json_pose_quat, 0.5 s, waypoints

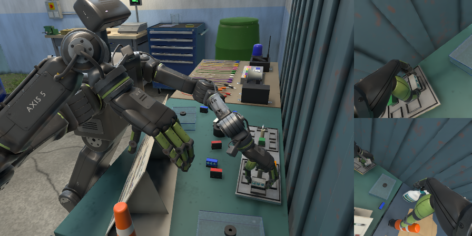R 381 -382 376, 0 0 -100, 100 0 0, 96, tips 15 -12 123, 21 106 124, 4 106 125, -13 107 122, -28 104 102. L 589 -66 63, -1 0 -100, -100 4 1, 39, tips 14 -19 124, 24 -73 125, 6 -73 125, -10 -43 55, -22 -42 51. Base. Camera 548 -734 660, -29 83 -48, 95 31 -5
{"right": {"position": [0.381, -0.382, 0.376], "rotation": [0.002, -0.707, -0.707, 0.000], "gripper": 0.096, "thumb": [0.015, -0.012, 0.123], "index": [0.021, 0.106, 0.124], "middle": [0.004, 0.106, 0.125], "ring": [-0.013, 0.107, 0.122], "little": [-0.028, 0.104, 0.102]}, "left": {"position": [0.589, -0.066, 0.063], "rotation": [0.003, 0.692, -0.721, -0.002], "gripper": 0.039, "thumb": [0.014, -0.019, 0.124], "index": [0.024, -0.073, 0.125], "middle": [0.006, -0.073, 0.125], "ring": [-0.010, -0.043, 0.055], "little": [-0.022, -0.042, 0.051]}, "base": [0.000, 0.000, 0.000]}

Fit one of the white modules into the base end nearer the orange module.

{"right": {"rotation": [0.001, -0.707, -0.707, 0.000]}, "left": {"position": [0.590, -0.065, 0.059], "rotation": [0.003, 0.695, -0.719, -0.002], "gripper": 0.024, "thumb": [0.016, -0.041, 0.119], "index": [0.023, -0.062, 0.123], "middle": [0.006, -0.062, 0.122], "ring": [-0.010, -0.044, 0.055], "little": [-0.021, -0.041, 0.051]}}
